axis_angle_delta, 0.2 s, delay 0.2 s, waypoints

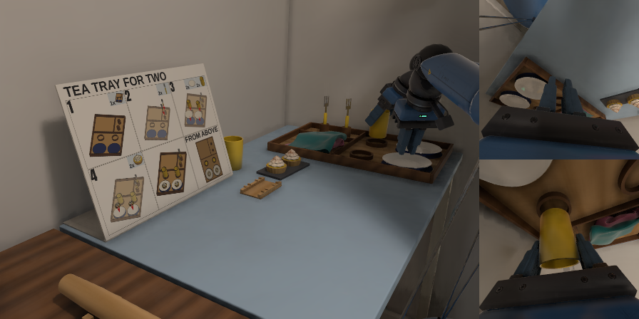R 459 -253 92, 57 -6 -82, 12 99 0, 60. L 253 35 108, 23 -26 -94, 72 69 -1, 15. Base. Camera -86 1016 411, 63 -70 -33, -74 -67 0

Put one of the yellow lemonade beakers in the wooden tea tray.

right position: 0.0 0.0 -0.5; rotation: -0.85 0.44 -0.30 0.3; gripper: 5.3
left position: 0.1 0.0 -0.1
base: 0.0 0.0 0.0
